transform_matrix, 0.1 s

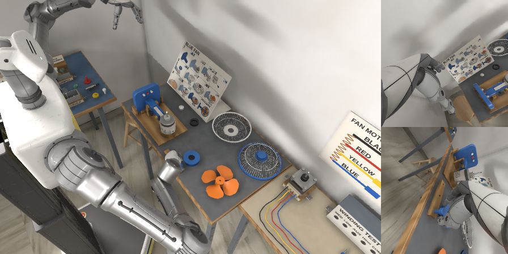R 466 -143 848, 49 -7 -87, 15 99 0, 19, tips 14 26 135, 16 75 136, 7 47 80, -11 44 72. L 529 384 1314, 0 0 -100, -100 0 0, 104, tips 9 10 133, 25 -112 135, 7 -113 135, -11 -113 131. Base. Camera 122 -718 1959, 36 52 -77, 83 -56 1
right matrix: -0.857 0.152 0.492 0.466 0.134 0.988 -0.072 -0.143 -0.498 0.004 -0.867 0.848; gripper: 0.019; thumb: 0.014 0.026 0.135; index: 0.016 0.075 0.136; middle: 0.007 0.047 0.080; ring: -0.011 0.044 0.072
left matrix: 0.000 -1.000 -0.002 0.529 -1.000 0.000 -0.001 0.384 0.001 0.002 -1.000 1.314; gripper: 0.104; thumb: 0.009 0.010 0.133; index: 0.025 -0.112 0.135; middle: 0.007 -0.113 0.135; ring: -0.011 -0.113 0.131
base: 0.000 0.000 0.000

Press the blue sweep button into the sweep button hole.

right matrix: -0.857 0.152 0.493 0.466 0.134 0.988 -0.073 -0.143 -0.498 0.004 -0.867 0.848; gripper: 0.016; thumb: 0.015 0.029 0.135; index: 0.016 0.072 0.136; ring: -0.011 0.044 0.071
left matrix: 0.000 -1.000 -0.001 0.529 -1.000 0.000 -0.001 0.384 0.001 0.001 -1.000 1.314
